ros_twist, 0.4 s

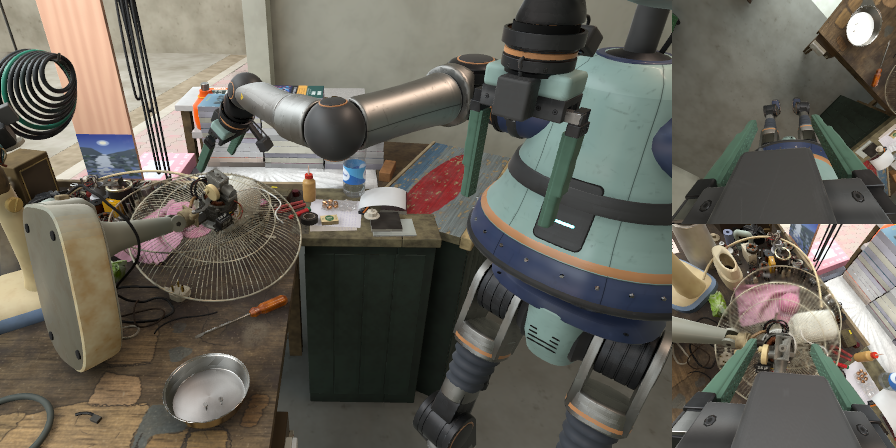R 299 -696 294, 1 -62 -78, -98 -16 12, 80. L 348 -2 483, 0 0 -100, 0 -100 0, 80. Camera 786 185 723, -59 -61 -53, -72 70 1

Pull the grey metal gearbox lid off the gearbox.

right_twist: {linear: {x: -0.005, y: -0.021, z: -0.070}, angular: {x: 0.01, y: -0.01, z: -0.01}}
right_gripper: {position: 0.038}
left_twist: {linear: {x: 0.000, y: 0.000, z: 0.000}, angular: {x: 0.00, y: 0.00, z: 0.00}}
left_gripper: {position: 0.080}
